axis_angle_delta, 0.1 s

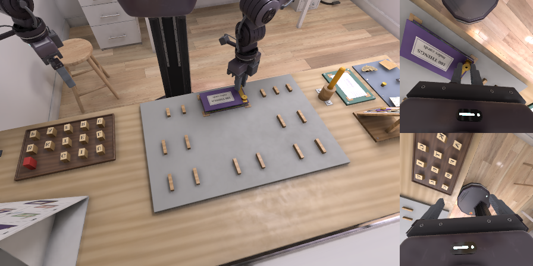R 350 -284 184, 0 0 -100, -76 -65 0, 110. L 302 274 56, 0 0 -100, -66 75 0, 19. Base. Camera 871 122 629, -54 0 -84, 3 100 -2

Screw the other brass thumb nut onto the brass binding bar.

right position: 0.0 0.0 0.0; rotation: 0.92 0.39 0.05 0.1
left position: 0.0 -0.1 -0.1; rotation: 0.00 0.00 -1.00 29.1; gripper: 1.4
base: 0.0 0.0 0.0
